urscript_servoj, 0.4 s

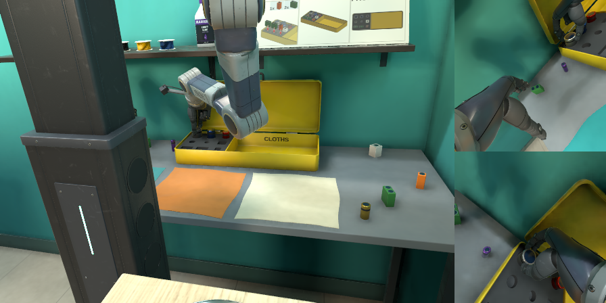R joints -13 31 -34 69 -4 -62 42, 540 76 80, 2 8 -100, 99 15 3, 31, tips 15 23 124, 24 68 125, 6 70 125, -10 43 56, -22 42 51. L joints 3 10 30 102 22 -85 -46, 448 315 117, 0 0 -100, -96 27 0, 96, tips 15 12 123, 21 -106 124, 4 -106 125, -13 -107 122, -28 -104 102. Torso joints 600. Base. Camera -551 -370 480, 88 27 -39, 26 -96 -6
servoj([-0.2321, 0.5431, -0.5998, 1.2083, -0.0783, -1.0887, 0.7362]) # right
rq_move(174) # right
set_thumb([0.015, 0.023, 0.124]) # right
set_index([0.024, 0.068, 0.125]) # right
set_middle([0.006, 0.070, 0.125]) # right
set_ring([-0.010, 0.043, 0.056]) # right
set_little([-0.022, 0.042, 0.051]) # right
servoj([0.0491, 0.1747, 0.5301, 1.7750, 0.3911, -1.4871, -0.8090]) # left
rq_move(0) # left
set_thumb([0.015, 0.012, 0.123]) # left
set_index([0.021, -0.106, 0.124]) # left
set_middle([0.004, -0.106, 0.125]) # left
set_ring([-0.013, -0.107, 0.122]) # left
set_little([-0.028, -0.104, 0.102]) # left
set_torso([0.600])
set_base([0.000, 0.000, 0.0000])

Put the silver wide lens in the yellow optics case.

servoj([-0.2346, 0.5368, -0.6000, 1.1836, -0.0854, -1.0608, 0.7435]) # right
rq_move(213) # right
set_thumb([0.017, 0.040, 0.120]) # right
set_index([0.022, 0.060, 0.123]) # right
set_middle([0.005, 0.062, 0.123]) # right
set_little([-0.021, 0.041, 0.051]) # right
